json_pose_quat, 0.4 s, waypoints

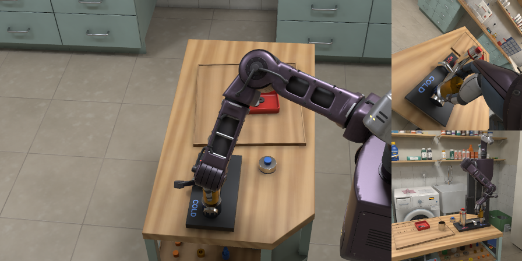R 475 -152 105, 0 0 -100, 27 -96 0, 35, tips 12 14 105, 20 61 105, 4 62 106, -9 36 47, -18 35 43. Base. Camera 118 745 1319, 27 -64 -72, -94 -34 -6
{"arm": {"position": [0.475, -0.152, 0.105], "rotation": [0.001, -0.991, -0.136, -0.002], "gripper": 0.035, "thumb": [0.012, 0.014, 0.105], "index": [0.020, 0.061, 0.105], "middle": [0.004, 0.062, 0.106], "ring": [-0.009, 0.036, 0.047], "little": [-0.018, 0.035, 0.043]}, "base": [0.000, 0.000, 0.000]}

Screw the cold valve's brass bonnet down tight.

{"arm": {"position": [0.475, -0.153, 0.105], "gripper": 0.050, "thumb": [0.012, 0.006, 0.105], "index": [0.020, 0.070, 0.105], "middle": [0.004, 0.071, 0.106], "ring": [-0.009, 0.035, 0.049], "little": [-0.018, 0.035, 0.045]}}
